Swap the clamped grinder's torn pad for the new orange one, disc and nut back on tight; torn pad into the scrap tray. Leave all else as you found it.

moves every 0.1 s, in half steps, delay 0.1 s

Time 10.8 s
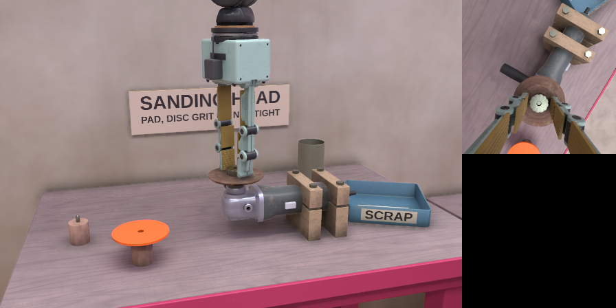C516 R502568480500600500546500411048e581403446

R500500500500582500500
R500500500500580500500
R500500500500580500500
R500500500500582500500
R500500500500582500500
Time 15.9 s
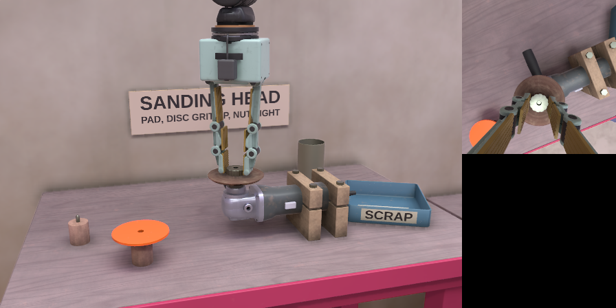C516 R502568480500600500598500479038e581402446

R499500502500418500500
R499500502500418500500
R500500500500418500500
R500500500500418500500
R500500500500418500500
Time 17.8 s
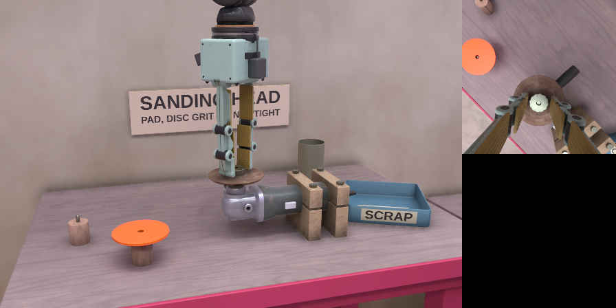C516 R502568480500600500558500581049e581402446

R500500500500544500500
R500500500500570500500
R500500500500580500500
R500500500500582500500
R500500500500582500500
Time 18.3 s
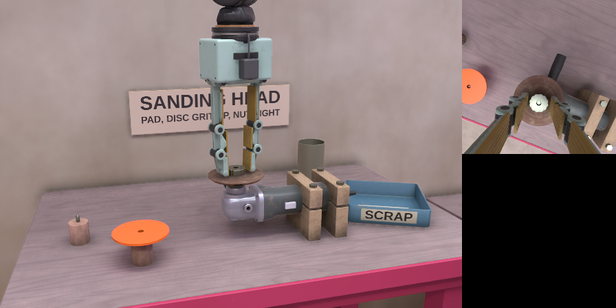C516 R502568480500600500594500535048e581402446

R500500500500582500500
R500500500500582500500
R500500500500582500500
R498500499500582500500
R498500499500582500500
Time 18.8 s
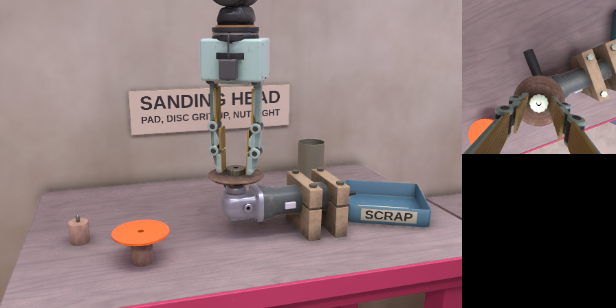C516 R501568480500600500592500460048e581402446

R500500500500582500500
R502500501500580500500
R500500500500580500500
R500500500500582500500
R500500500500582500500
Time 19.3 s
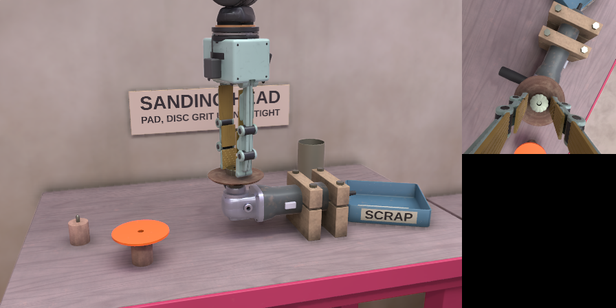C516 R501568480500600500538500408049e581402446

R500500500498582499500
R500500500498582499500
R500500500500582500500
R500500500500580500500
R500500500500580500500
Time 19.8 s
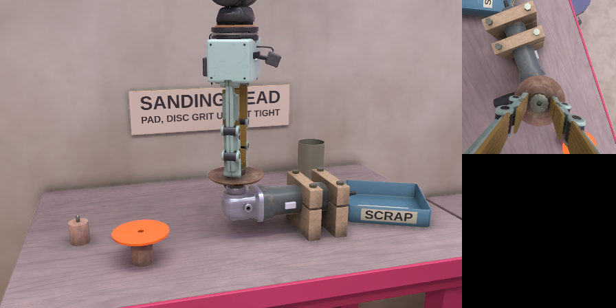C516 R502568480500600500463500407048e581402446

R500500500500582500500
R500500500500582500500
R500500500500582500500
R500500500500582500500
R500498500500582500500
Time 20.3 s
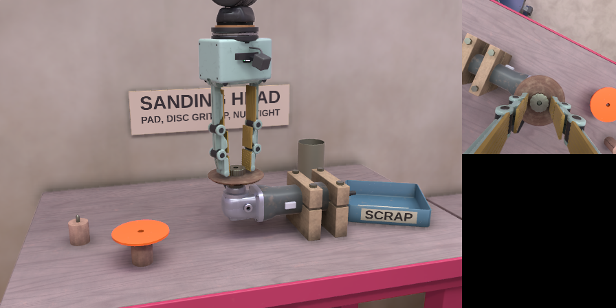C516 R502568480500600500409500459048e581402446

R500500500500580500500
R500502500500580500500
R498500499500582500500
R500500500500582500500
R500500500500560500500
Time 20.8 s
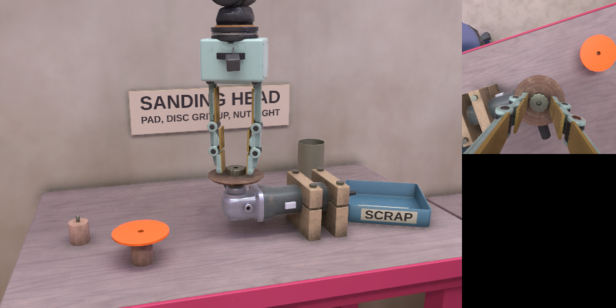C516 R501568480500600500406500533049e581403446

R500500500500528500500
hold
R500500500500498500488
hold
hold
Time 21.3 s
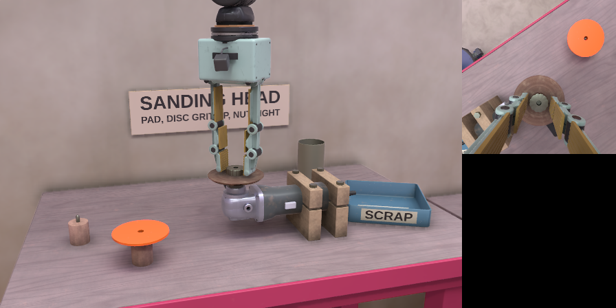C516 R502568480500600500410500544040e581403446

hold
hold
R500500500500480500496
R500500500500446500500
R500500500500424500500
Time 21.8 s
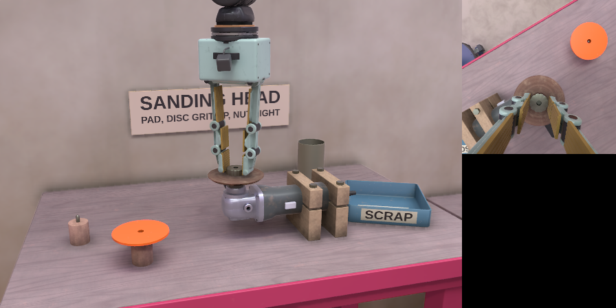C516 R502568480500600500404500527039e581403446

R500500500500418500500
R500500500500418500500
R500500500500420500500
R500500500500418500500
R500500500500418500500
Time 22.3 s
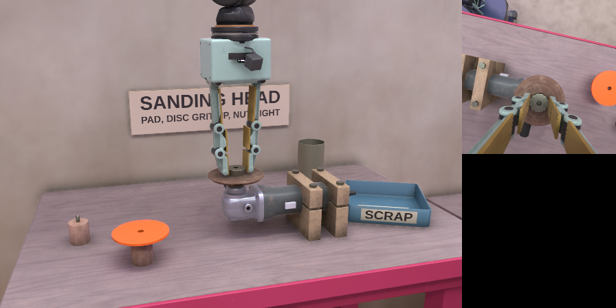C516 R501568480500600500412500453039e581402446

R500500500500418500500
R500500500500418500500
R500500500500418500500
R500500500500418500500
R500500500500420500500
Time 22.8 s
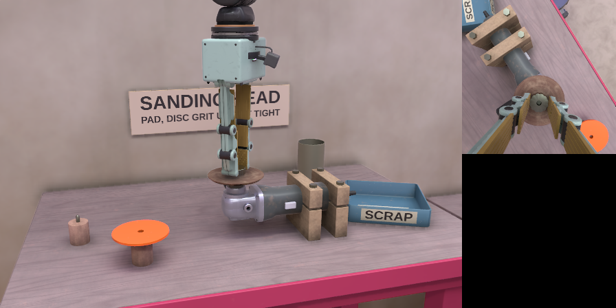C516 R501568480500600500470500405039e581402446

R500500500500420500500
R500500500500418500500
R500500500500418500500
R500500500500418500500
R500500500500418500500
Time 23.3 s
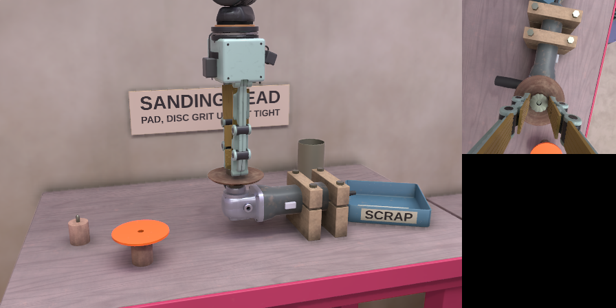C516 R501568480500600500544500410039e581402446

R500500500500418500500
R500500500500418500500
R500500500500420500500
R500500500500420500500
R500500500500418500500
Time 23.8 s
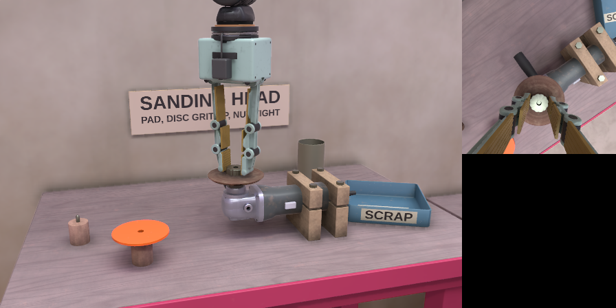C516 R501567480500600500591500458039e581402446

R500500500500418500500
R500500500500418500500
R500500500500418500500
R500500500500418500500
R500500500500418500500
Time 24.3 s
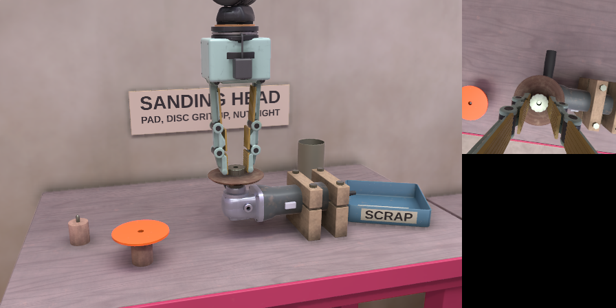C516 R502567480500600500591500541039e581402446

R500500500500418500500
R500500500500422500500
R500500500500450500500
hold
R500500500500498500500
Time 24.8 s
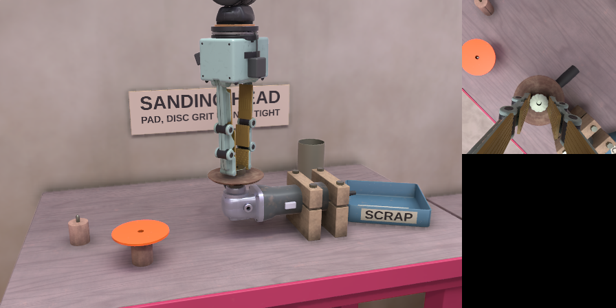C516 R502567480500600500558500581039e581402446

hold
R500500500500500500510
R500500500500500500509
hold
hold
R500500500500504500500
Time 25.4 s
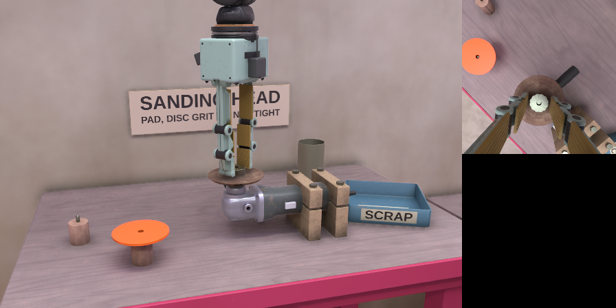C516 R502567480500600500558500581048e581402446

R500500500500530500500
R500500500500562500500
R500500500500580500500
R500500500500582500500
R500500500500582500500
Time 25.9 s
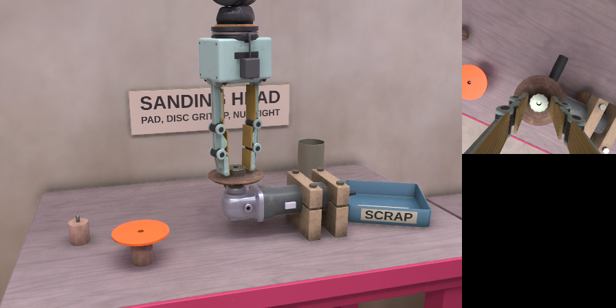C516 R502567480500600500588500547048e581402446

R500500500500582500500
R500500500500582500500
R500500500500582500500
R500500500500580500500
R500500500500580500500
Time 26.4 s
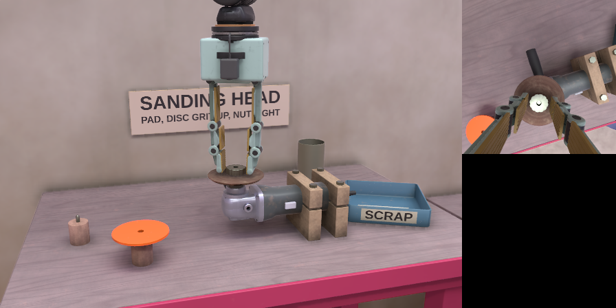C516 R502567480500600500594500465048e581402446

R500500500500582500500
R500500500500582500500
R500500500500582500500
R500500500500582500500
R500500500500582500500
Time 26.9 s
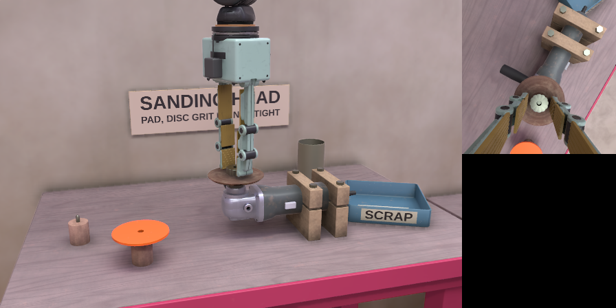C516 R502567480500600500543500410048e581402446

R500500500500580500500
R500500500500580500500
R500500500500582500500
R500500500500582500500
R500500500498582499500
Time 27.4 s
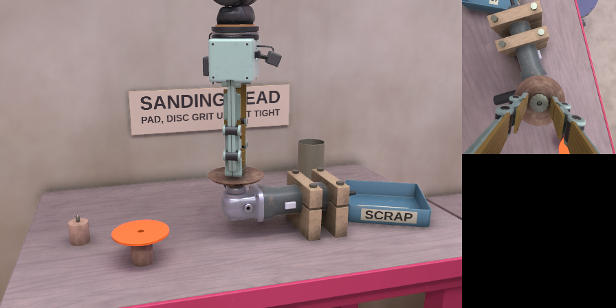C516 R502567480500600500469500405048e581402446

R500500500498580499500
R500500500500580500500
R498500499500582500500
R500500500500582500500
R500500500500582500500
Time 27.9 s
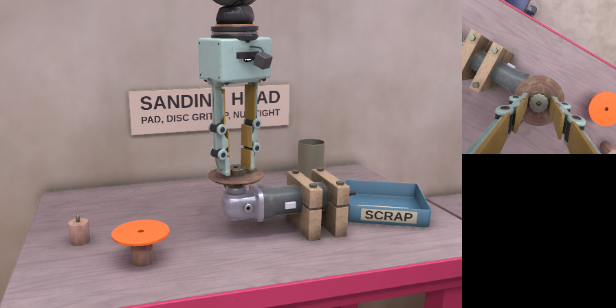C516 R501567480500600500412500453048e581402446

R500500500500582500500
R500500500500580500500
R500500500500580500500
R500498500500582500500
R500500500500572500500
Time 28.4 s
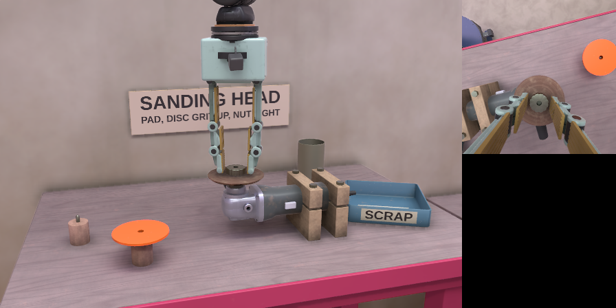C516 R502567480500600500404500527048e581402446

R500500500500540500500
R500500500500512500500
hold
R500500500500500500489
R500500500
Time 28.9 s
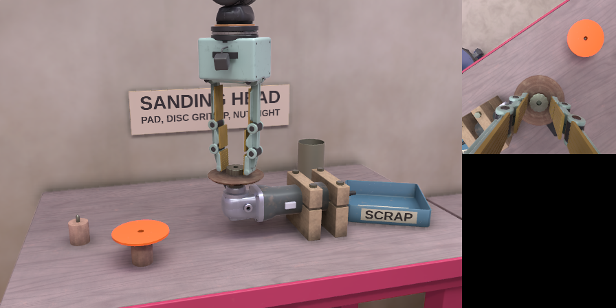C516 R502567480500600500411500545048e581402446

hold
hold
R500500500500498500496
hold
R500500500500490500500
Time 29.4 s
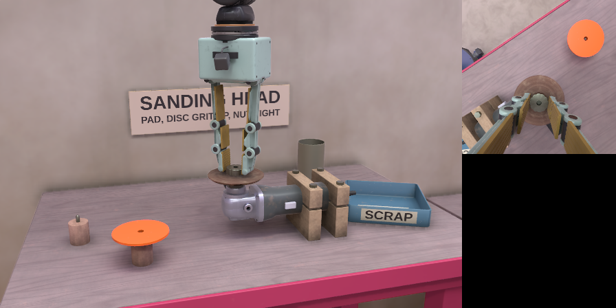C516 R502567480500600500410500544039e581402446

R500500500500460500500
R500500500500432500500
R500500500500420500500
R500500500500418500500
R500500500500418500500
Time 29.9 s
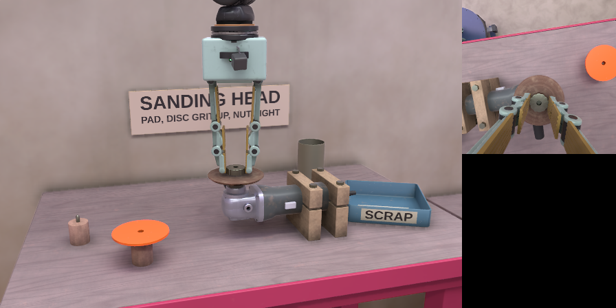C516 R502567480500600500400500495039e581402446

R500500500500418500500
R500498500500418500500
R500498500500418500500
R500498500500418500500
R500498500500418500500
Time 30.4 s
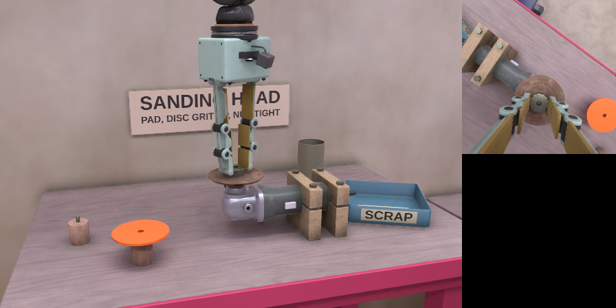C516 R501567480500600500437500422039e581402446

R500498500500418500500
R500498500500420500500
R500498500500420500500
R500498500500418500500
R500498500500418500500
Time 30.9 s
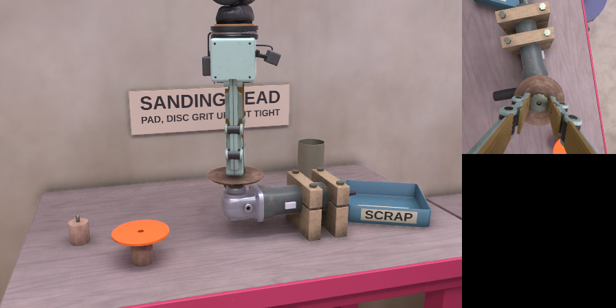C516 R501567480500600500501500400039e581402446

R500498500500418500500
R500496500500420500500
R500496500500418500500
R500496500500418500500
R500496500500418500500
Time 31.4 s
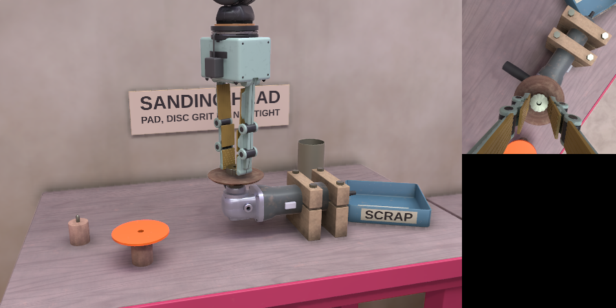C516 R501567480500600500575500434039e581402446

R500496500500418500500
R500496500500418500500
R500496500500420500500
R500496500500420500500
R500496500500418500500
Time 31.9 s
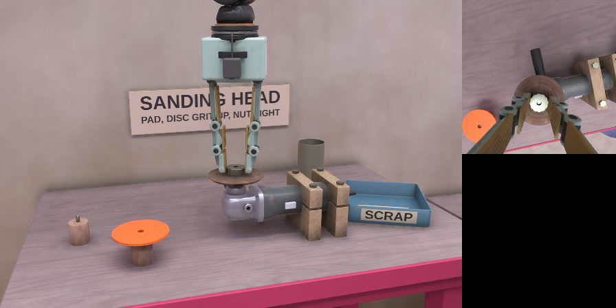C516 R502567480500600500600500497039e581402446

R499496502500418500500
R499494502500418500500
R500494500500418500500
R500498500500420500500
R500500500500438500500
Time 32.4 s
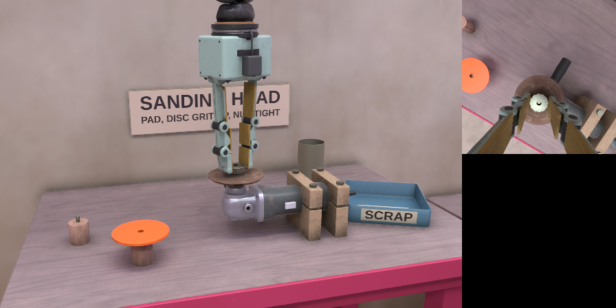C516 R501566480500600500569500573039e582402446

R500500500500468500500
hold
R500500500
hold
R500496500
R500490500
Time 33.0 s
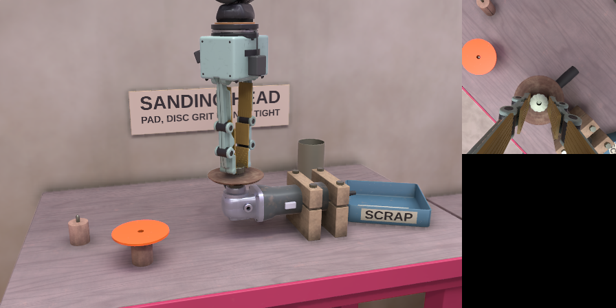C516 R501566480500600500558500582039e582402446

R500480500
R497470501
R488470503
R467482509
R441502517500502500500
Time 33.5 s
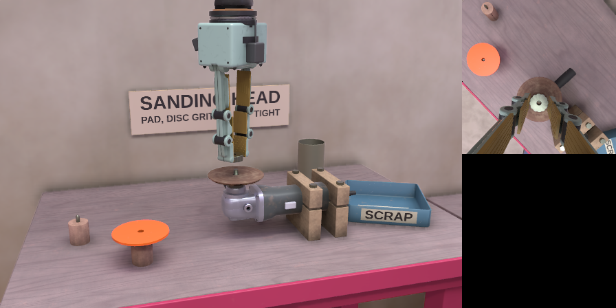C516 R498560481500600500558500582039e583401445

R417518523500504500500
R409530524500504500500
R414544524
R432562519502504505500
R454582514
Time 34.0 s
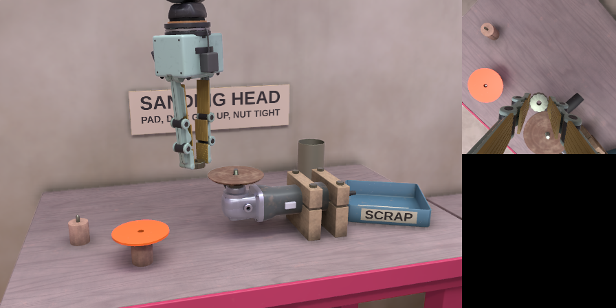C516 R477569487503600499561499580039e566419450

R472598509502504505500
R482604505
R487602505
R490588502502502505500
R495566502
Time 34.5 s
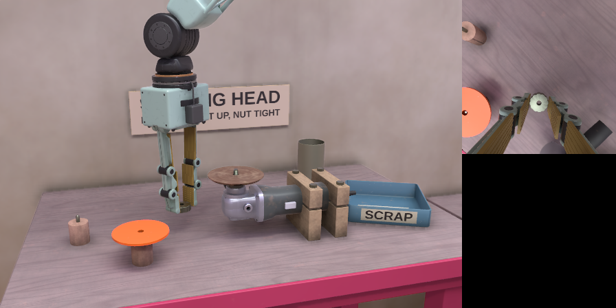C516 R471595488501600500562500578039e556436454

R499544502501502503500
R502526501
R500514500
R500508500
hold
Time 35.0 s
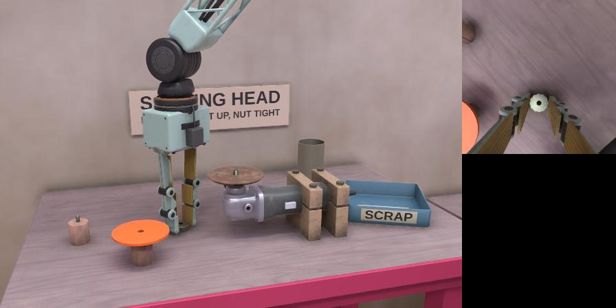C516 R471602488500600500563500578039e553440455

hold
hold
hold
R500500500500500500519
hold
hold
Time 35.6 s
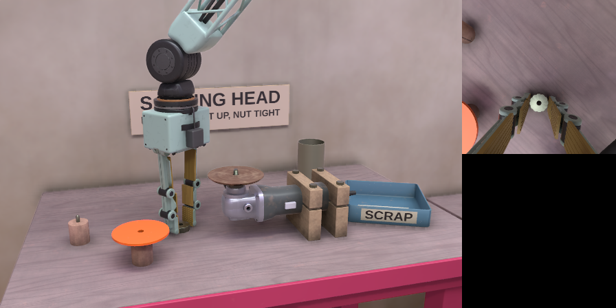C516 R471603488500600500563500578050e553440455

hold
hold
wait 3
R500492500
R500480500
R503460499505502503500
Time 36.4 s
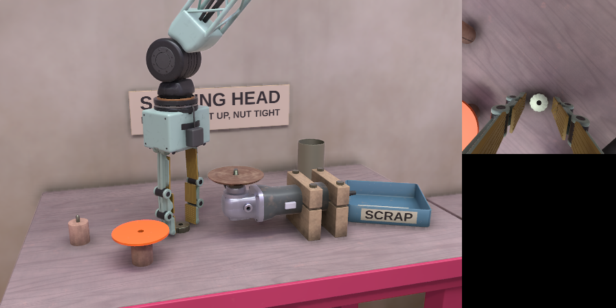C516 R471601488500600500563500578058e554439455

R505442498510504507500
R511426494516508512500
R515422496521512516540
R517420492525514518540
R516420494525514518540
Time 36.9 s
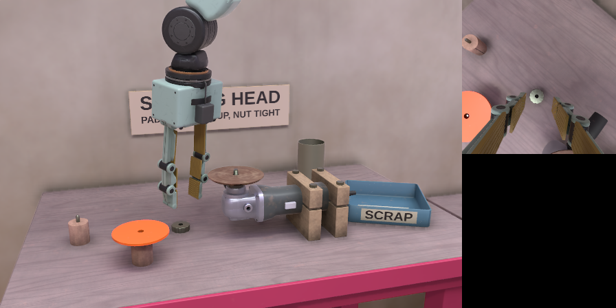C516 R474582487488598516570497572058e565418445

R516424494525514518540
R514430493524512515540
R514438493522512515540
R513446495521512512540
R518456495519510511540
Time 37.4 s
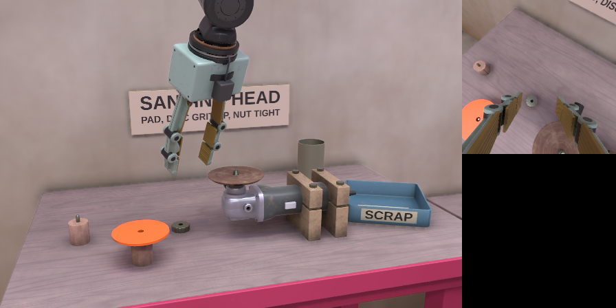C516 R478565486475590536578496563089e577402433

R522466490517510510540
R527476488517510510528
R532486488516510509500
R537494486515508511500
R542498484516510512500
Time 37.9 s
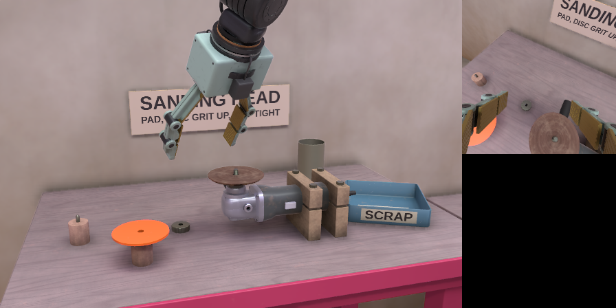C516 R486559483469581550583496556131e582396425

R547502480518510513500
R549506479519512511500
R553516480520512514500
R552526482520512514500
R538538489516510512500
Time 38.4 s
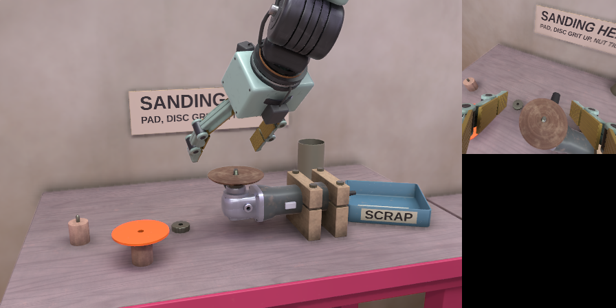C516 R500561477464567565588500548131e578397416

R522546501512508508500
R507550510508506502500
R499546513
R498532510
R499518506
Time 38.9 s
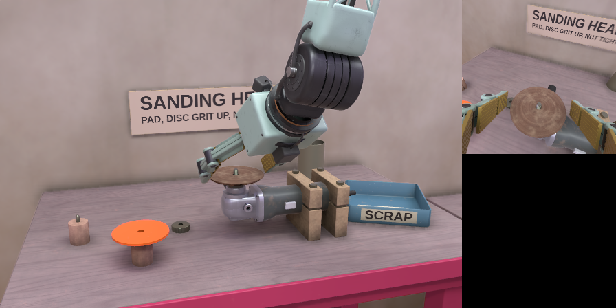C516 R502573479465561571590500545131e567408415

R499508502
hold
hold
hold
R500500500500500500481
hold
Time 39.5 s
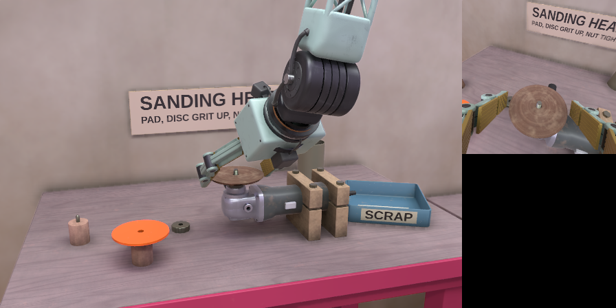C516 R502574479465561571590500545131e566409415

hold
hold
hold
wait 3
R500494500
R500486500
